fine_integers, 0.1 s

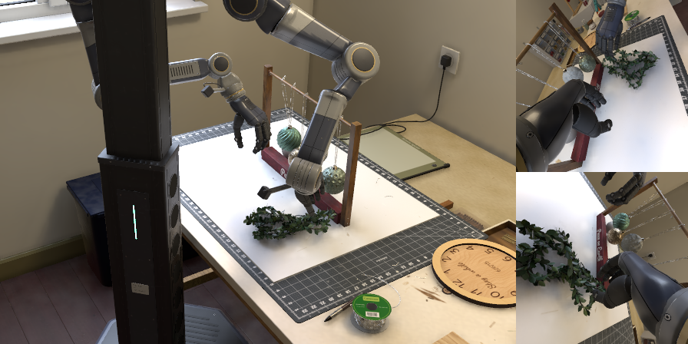R 25 -397 155, 25 -27 -93, 93 35 14, 26, tips 15 26 124, 21 67 125, 4 67 126, -13 68 122, -28 70 109. L 196 -196 213, -7 1 -100, 29 96 -1, 34, tips 15 -22 124, 21 -71 126, 4 -71 126, -12 -72 122, -27 -74 109. Camera -1387 -538 1088, 84 17 -51, 21 -98 3
2496,-39735,15493,16034,22609,-1161,2585,1531,2638,12385,2104,6703,12504,388,6743,12583,-1251,6758,12176,-2799,7040,10893,19633,-19615,21294,-4454,-30416,-7,3412,1517,-2212,12417,2079,-7107,12575,412,-7142,12577,-1215,-7171,12198,-2743,-7402,10886

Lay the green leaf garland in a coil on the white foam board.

2701,-39992,14600,15934,22539,-1407,2215,1531,2888,12385,2103,6497,12515,388,6543,12483,-1251,6558,12176,-2799,6740,10893,19630,-19608,21296,-4455,-30416,-9,3395,1442,-2193,12416,2082,-7114,12578,412,-7156,12582,-1212,-7176,12195,-2772,-7377,10916
